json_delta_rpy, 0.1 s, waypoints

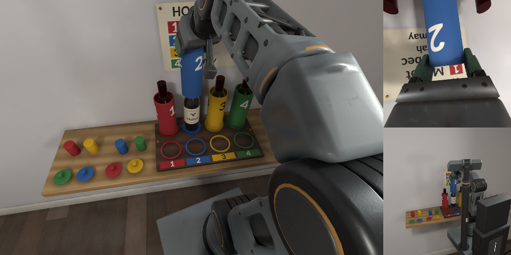R 456 -33 360, 66 4 -75, -5 100 0, 66. Base. Camera 11 139 592, 59 -23 -77, -36 -93 0

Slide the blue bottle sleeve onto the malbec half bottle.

{"arm": {"position": {"x": -0.1, "y": 0.4, "z": -31.0}, "rotation": {"roll": 0.0, "pitch": 0.1, "yaw": 0.0}, "grip": 0.60}}
